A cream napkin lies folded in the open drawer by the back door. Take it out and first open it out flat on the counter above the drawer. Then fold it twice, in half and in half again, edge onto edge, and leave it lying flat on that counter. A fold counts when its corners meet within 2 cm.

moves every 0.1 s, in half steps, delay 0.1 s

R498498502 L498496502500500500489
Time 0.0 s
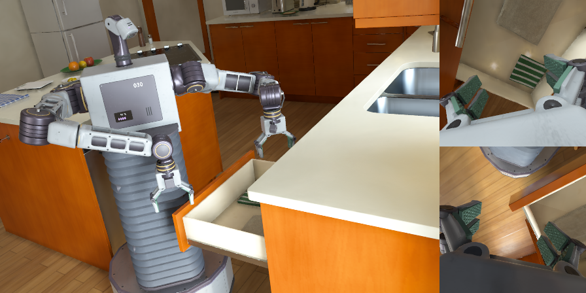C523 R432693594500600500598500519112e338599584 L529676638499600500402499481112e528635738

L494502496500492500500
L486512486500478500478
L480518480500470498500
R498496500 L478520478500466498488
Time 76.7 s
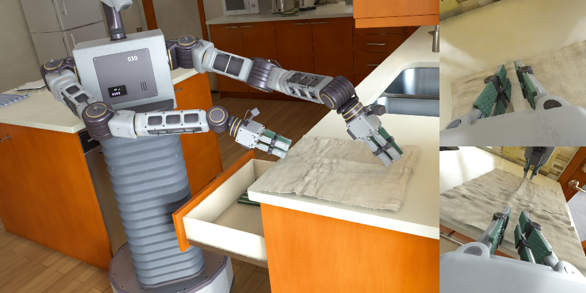C523 R532644575585541466462501407020e382609607 L600644533555577467449500414020e524601644

R498518502 L494522502
R494516504 L494516504
L494506504
R496504504 L496500504
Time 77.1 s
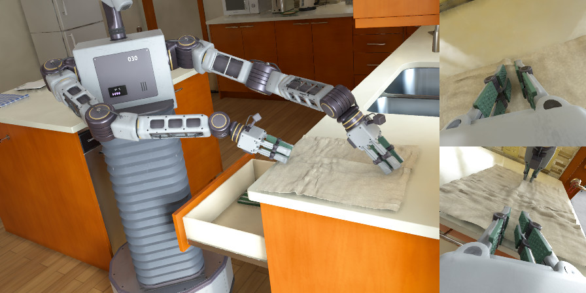C523 R532647575585540466462500407020e383611609 L600648533555577467449500414020e524602644

hold
hold
R498504502500500502490 L498500504500500500490
R498504502500500502490 L498500504500500500490
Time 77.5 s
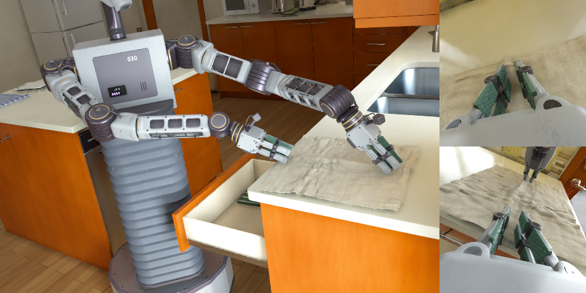C523 R532647575585540466462500407020e383611609 L600648533555577467449500414019e523602643

R498504502500500502490 L498500504500500500490
R496504500500500500494 L498500502500500500495
R496504500500500500495
L496498502
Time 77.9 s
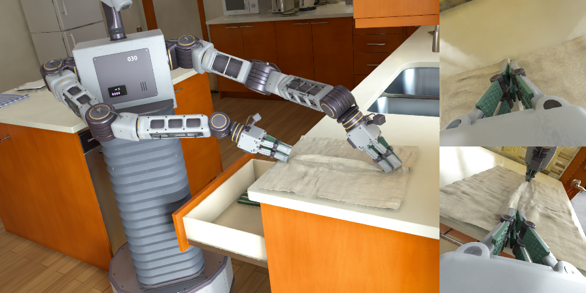C523 R532647576585540466463500407002e383612609 L600648533555577467449500414002e523602643

hold
hold
L496498504
hold
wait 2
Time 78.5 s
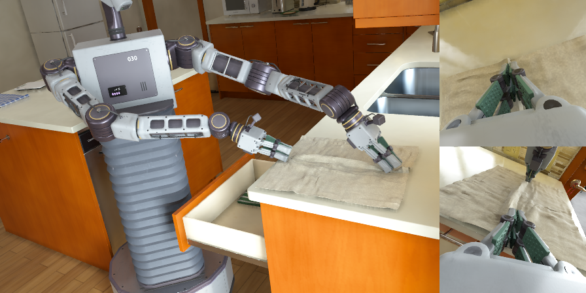C523 R532647576585540466463500407002e383611609 L600648533555577467449500414002e523602643

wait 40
R498470506500498502500 L500466508
R500436510500496500500e502458482 L506434514500500498500
R504408518500494498500 L508408518
R504402520500494498500 L508400520498500498500
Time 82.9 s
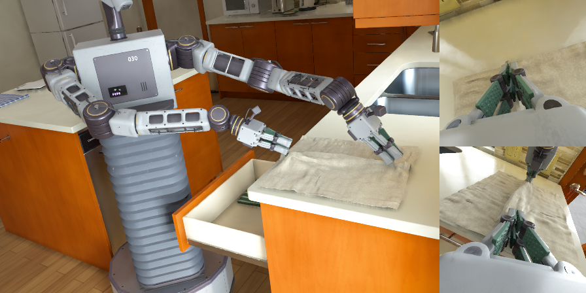C523 R533636577586540468465500406002e382605605 L602637535556576467449500414002e526599646

R506400522500494498500 L508398520e510462502
R506402520500494500500 L510400522e508458500
R510402524500494500500 L512402524
R512404524500494498500 L512406526500500498500
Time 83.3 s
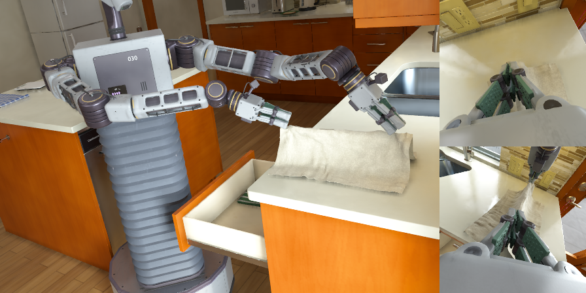C523 R535615581587539472469500405002e383594603 L605616539556576466448500414002e530592649

R512404528500492498500 L512404528498500498500
R510410526498492498500 L512408528498500498500
R500438512498494496500 L500438510
R486474488500496498500 L486474490500500498500
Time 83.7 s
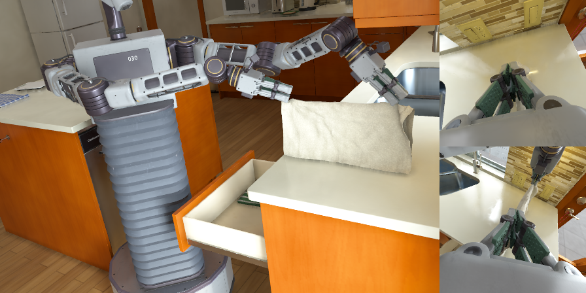C523 R538598586589538476474500403002e385586603 L607599543557575465448500414002e531586650

R469518460500500500500 L469518464498504496500
R459550447500504500500e476522482 L461548449496508492500
R455564441502508502500e472530484 L457562443494510490500
R455560441502510502500e474528486 L455558443492510492500
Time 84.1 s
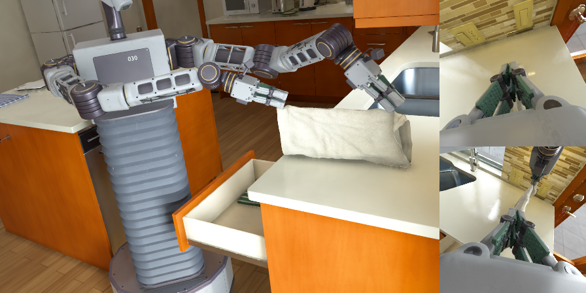C523 R530607575588539474471500404002e378589599 L600608533558571461444500417002e529590647

R457558445500508502500 L455554447492510492500
R455558443500508502500 L455556447494510492500
R455560443502510502500 L455558445494512492500
R455562443502510502500 L457560447494510492500
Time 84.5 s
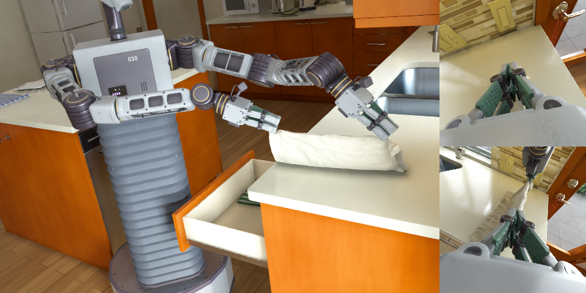C523 R522620562586540468465501406002e372596596 L591621520558566453438499422002e524597643

R457566445500508502500 L459566449494510492500e465516467
R461568449500508504500 L459566451492512492500
R463564453500508504500 L461562455492512494500
R463558455500510502500 L463558459494510494500
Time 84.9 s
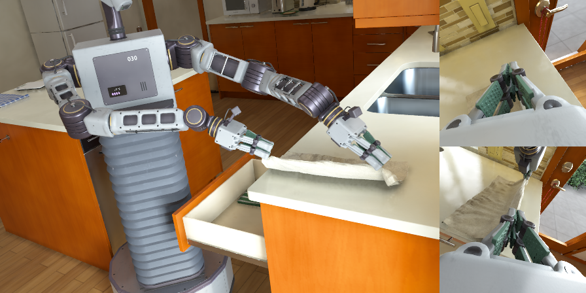C523 R514635550583542463460500409002e368602596 L583636509557561445432499427002e518601637

R463544455500510502500 L465542461494510492500
R467530461500508502500 L465528463494510492500
R467520463502508502500 L467516467494510492500
R469512466502508502500 L470510470494510492500
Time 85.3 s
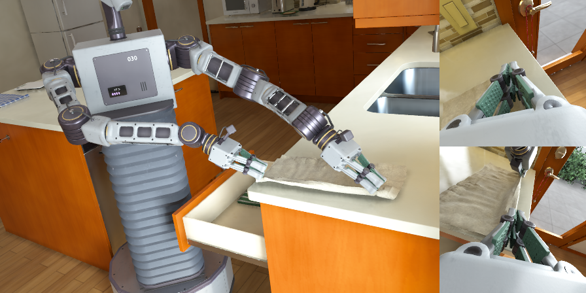C523 R508643540580543458454500411002e366606596 L576644499556556439426500432002e511603631

R480504478500506502500 L482504484
L492498500498502498500
L496494508
hold
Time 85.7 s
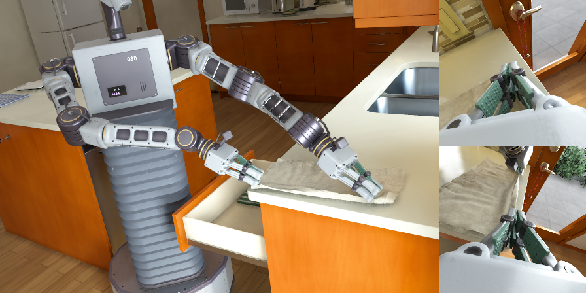C523 R505645536579544456451500413002e365606596 L574645497556553436425500434002e509603629

hold
hold
R496496502500500500514 L496494504500500500514
R496496504
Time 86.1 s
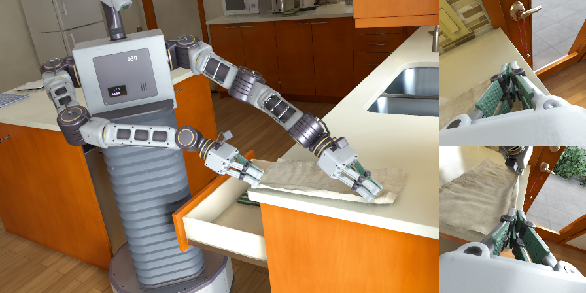C523 R505644536578544456451500413006e365606596 L574645497556553436425500434002e508603629

hold
hold
R486486504500500500505e494490494 L490480508498500500505
R468468506e470484482 L484452506
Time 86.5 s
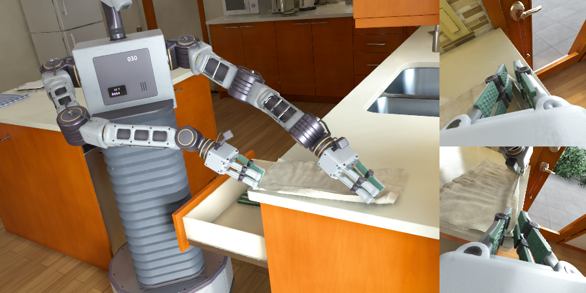C523 R505644537578544456451500413021e364606595 L574644497555553436425500434021e509603630

R446460513500500500504 L480438510500496502503
R428468525 L478444516500490508500
R413486533500500500504 L480464522498482514500
R405498539 L486480520498476520500
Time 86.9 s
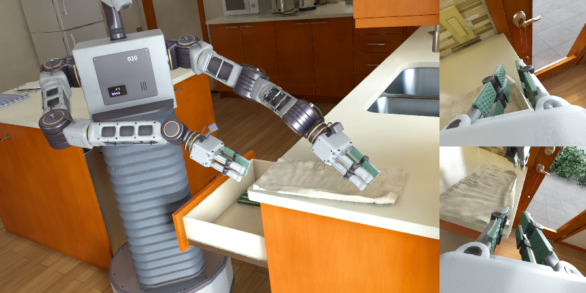C523 R490638541578544456451500413030e347607590 L571634499557556440430495429024e513602633

R409508541500500500503e408520495 L490490520498474524500
R421512537 L488492520498472524500
R431516535 L488494524498472524500
R437520533 L486492524496472524500
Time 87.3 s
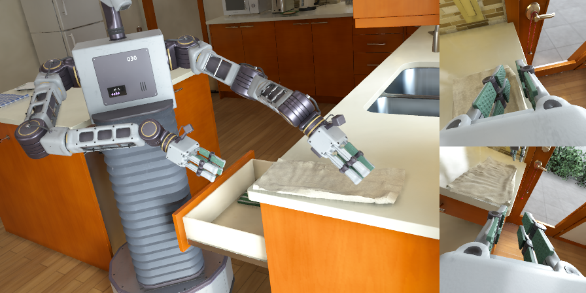C523 R473640549578544456451499413033e328612590 L569633503557566451448483417024e511600630

R437522533502498500505 L488496526498472522500
R439524533e440514513 L486496526498472522500
R438524531e444514515 L486496526498472524500
R442522529500500500503e448514517 L488494526498472524500
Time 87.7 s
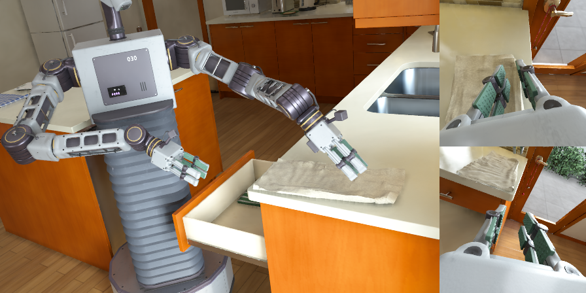C523 R460646555578544456451500413038e314616593 L567633508554575461470474408024e509598628

R458514523e464510515 L486494526498472522503
R480506512e486504506 L486496526498472522500
L486496526498472524500
L488498526498472524500
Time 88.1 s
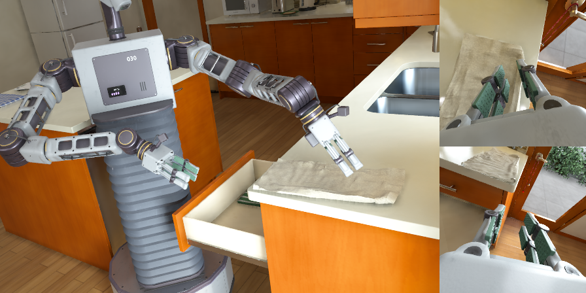C523 R454648558578544456451500413041e309618596 L565633512547583471495470405027e507594625

L486496526498472524500
L484494526498472524500
L484494528498472522500
L484494528498472522500
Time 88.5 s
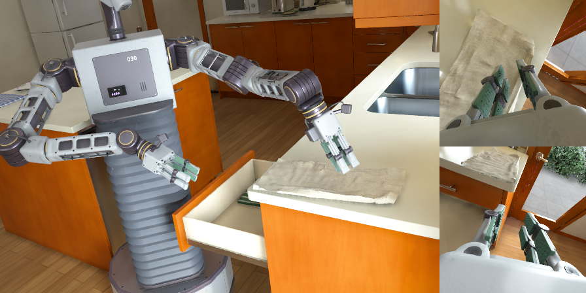C523 R454648558578544456451500413041e309618596 L563633517537590479521470407027e505590624

L484496528498472524500
L484496528498472524500
L484494528496472522500
L482494530496472522500
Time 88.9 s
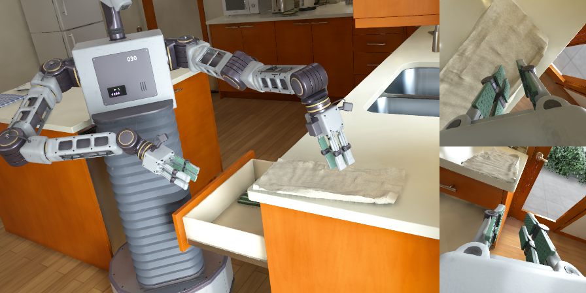C523 R455648558578544456451500413041e309618595 L561632521525596483545474414027e505587623

L484496530498472524503
L486494528498472524500
L484492528498474524500
L484496530498472524500
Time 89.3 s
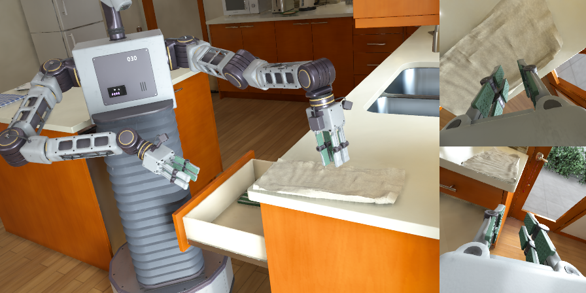C523 R455648558578544456451500413041e309618595 L559632526510598486565483426030e507586624

L484496530498472524500
L484496528498472522500
L486494526498474522500
L486494526498476522500
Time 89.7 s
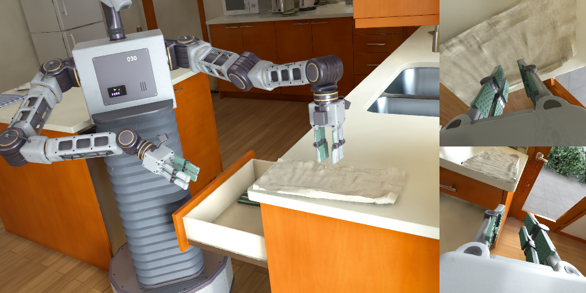C523 R455648558578544456451500413041e309618596 L557632531496599485581494442030e511590627

L486494520498482516500
L492496512
L494496506500498502500
hold
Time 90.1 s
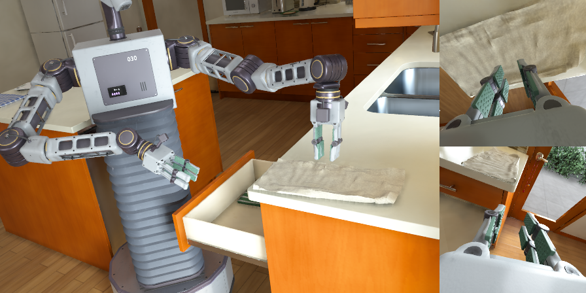C523 R455648558578544456451500413041e309618595 L556632533490598484586500449030e512593629

hold
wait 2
L494496506
hold
L494498504
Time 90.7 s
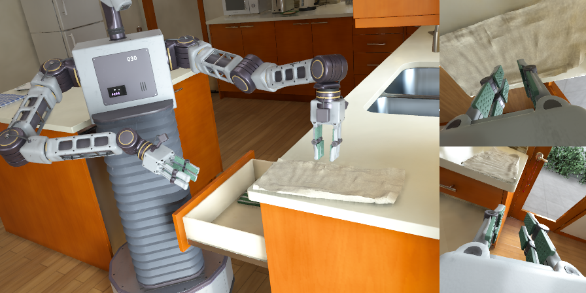C523 R455648558578544456451500413041e309618596 L556632533490598484586500449030e512593629

hold
hold
R524492508500500500494 L472500504496500500500e508524510
R552484517500500500486 L448504503494500502503e510550522
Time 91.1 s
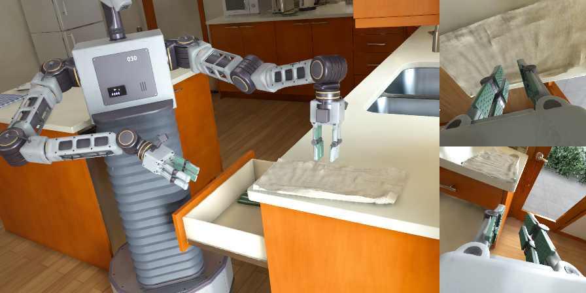C523 R455648558578544456451500413041e311618595 L555632533490598484586500449030e513596631

R578476525 L436510503494500504500
R590476527500500502493e594496485 L432512499494500504500
R598472530502498502500e602488486 L428512497494500504500
R596472531502498502492e602486492 L428510497494500504500
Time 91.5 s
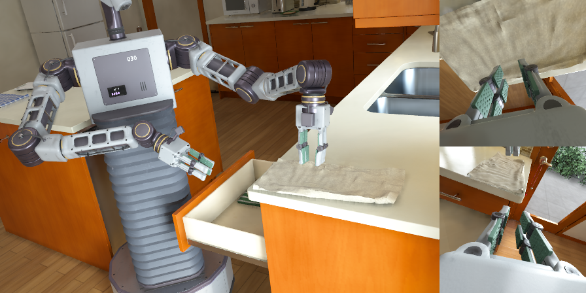C523 R473644563578545457452500412019e330617592 L542635532488597479586500449033e514609636

R596474529e604486500 L430508499494500504500
R596478527500500502500 L432508499494502504500
R592484523 L432510499494502504503
R584492519 L430512499494500504500
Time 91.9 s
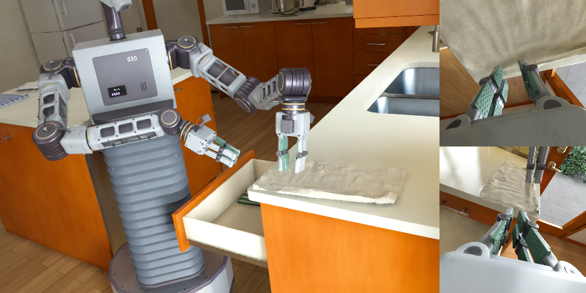C523 R495639568578547458453500412012e351615594 L527638531485596475586499449033e511618639

R576500513500500500500 L434510497494500504500
R574504511500500500503e582486527 L440506497494500504500
R566506507 L464502501
R556506505 L486500502
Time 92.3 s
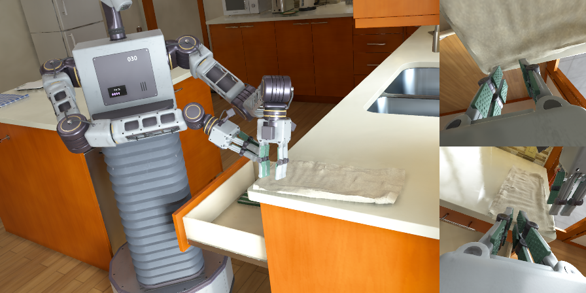C523 R512640571578547458453500412014e368613600 L514641531483594471586500449036e508624641

R532504506500500498495
hold
hold
R496496498
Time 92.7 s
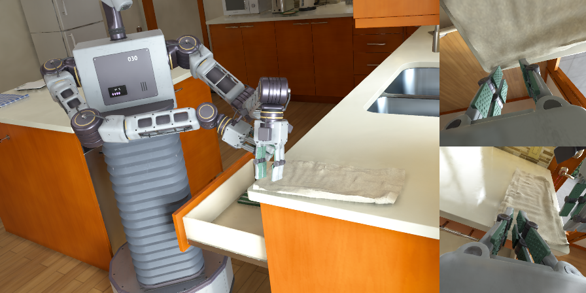C523 R519642572578547458453500412009e372613602 L514641531483594471586500449036e508624640

R498496500
hold
hold
hold
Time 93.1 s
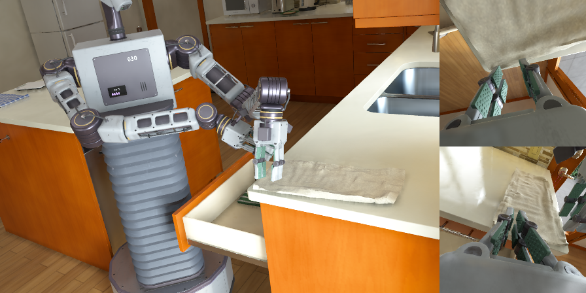C523 R519642571578547458453500412009e373612602 L513641531483594471586500449036e508624640

L496496502
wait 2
L498496500
hold
L498496500
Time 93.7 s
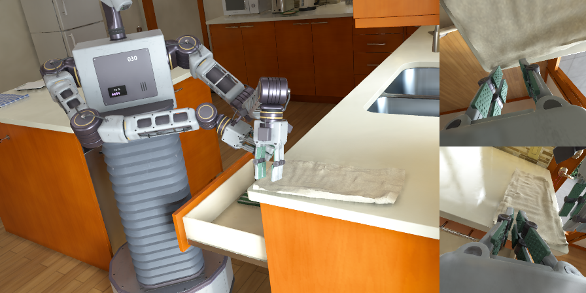C523 R519642571578547458453500412009e373612602 L513641530483594471586500449036e508624640

hold
hold
R502506500 L496510506
R506516498 L494522508
R504518500 L496524508
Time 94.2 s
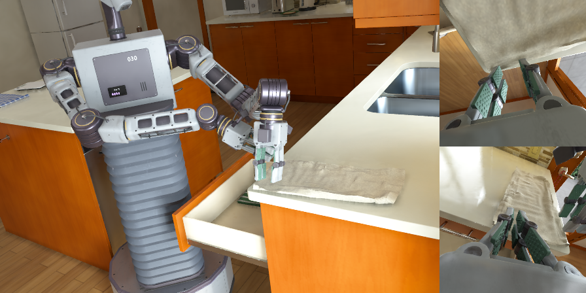C523 R520644571578547458453500412009e374613603 L513644531483594471586500449036e508625641

R500514502 L498518504
R498512504 L496514502
R496510504 L496512502
R496506502 L498506502
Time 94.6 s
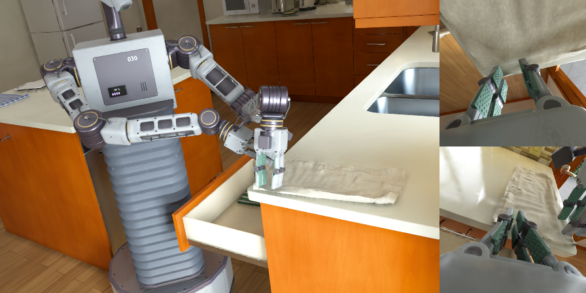C523 R520647571578547458453500412009e374614604 L513648531483594471586500449036e507627642

L498500502
R496504500500500502500
hold
hold
hold
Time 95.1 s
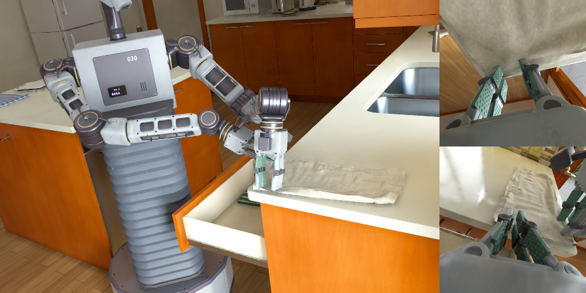C523 R520647571578546458453500412009e374614604 L513649531483594471586500449036e507627642

L494496498
L492496494
L490498492
L488498490
L488496490e500486490
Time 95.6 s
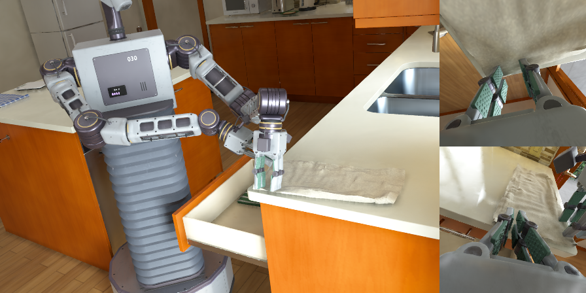C523 R520647571578546458453500412009e374614604 L512649529483594471586500449036e506626641

L490496492e506484492
hold
hold
hold
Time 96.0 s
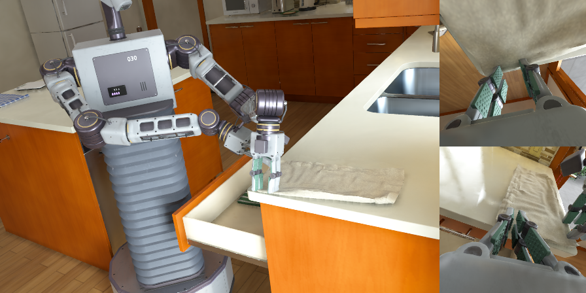C523 R520647571578546458453500412009e374614604 L510649528483594471586500449036e507625640

hold
hold
R488482504 L500474502
R474464508500500502510 L504454502500500500497
R448458509500500500500 L522448506502500498500
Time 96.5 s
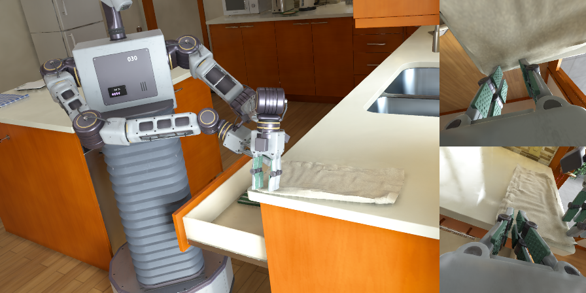C523 R518643571578547458453500412010e372614602 L511644528483594471586500449035e508623640

R422472505502500500517e429500465 L544456509506498498500
R404484497e411504463 L570468513508498496500
R392492492500500500504e399508468 L588478513510498494500
R390504482498502498500e396514478 L596486517512496494500
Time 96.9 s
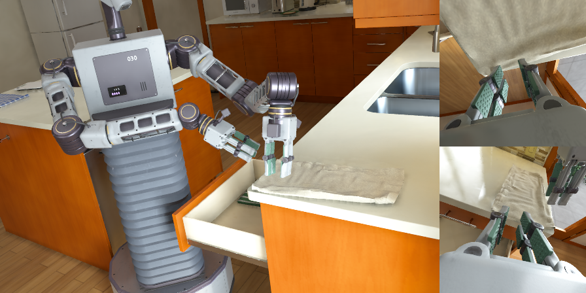C523 R499640571578547458453500412031e353615595 L526638530486596476587500450033e511615637

R392510474498502498504e398512486 L596484515510496494496
R394514470500500498500e398508492 L594484517510496494500
R393514468500500498503e398504496 L588484517510496494496
R391514466500502498500e400500502 L574486513508496494500
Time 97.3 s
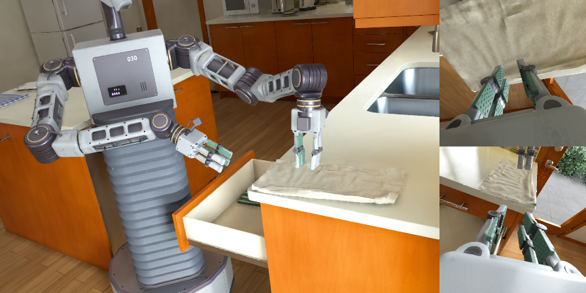C523 R476643565578545457452500412038e330617592 L547635532490598484588501453028e514601633

R395514468500502498500e404498507 L554490509506498494500
R412510471e420494509 L528492508
R432510479498500498500e440494509
R462504489
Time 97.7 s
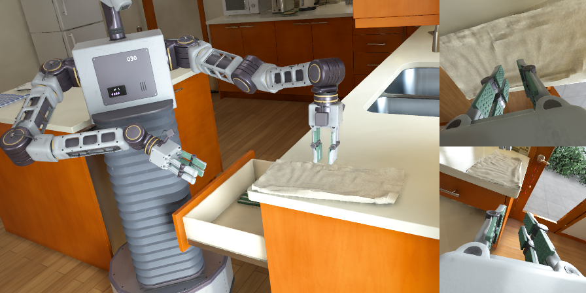C523 R457646558579544456452500413038e312617594 L555634533492599487588501453028e513594630

R488500498500500500503
hold
L496496504
hold
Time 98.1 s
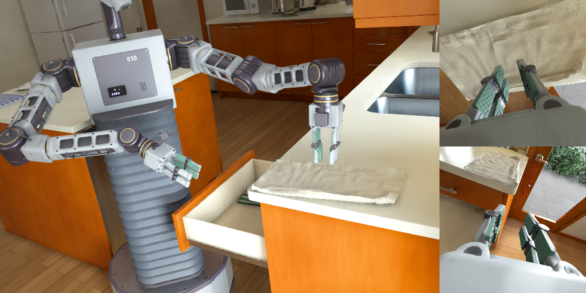C523 R456646558579544457452500413041e310617595 L555635533492599486588500453028e513594630

hold
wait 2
L496496506
L496494508
hold
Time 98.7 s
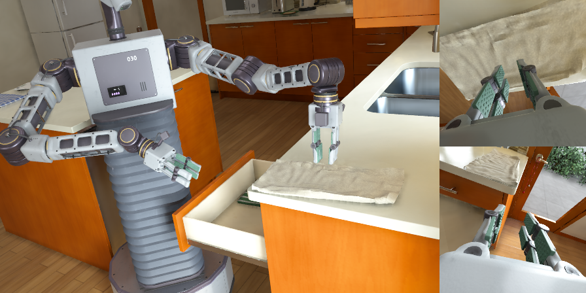C523 R456646558579544457452500413041e310617595 L555634534492599486588500453028e513594631

hold
hold
L492520500504500498500
L492542498508500496503
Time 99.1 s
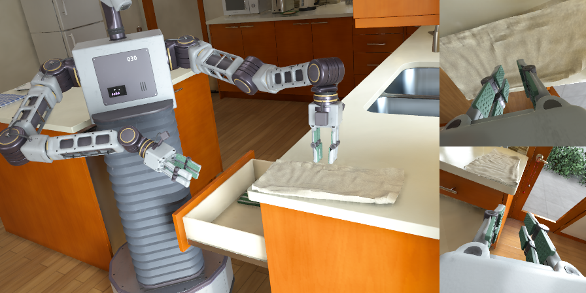C523 R456646558579544456452500413041e310617595 L555636533493599488589500453028e513594630

L492548496508500494500
L492544498508500494500
L490536502506500496500
L490524506e457440465
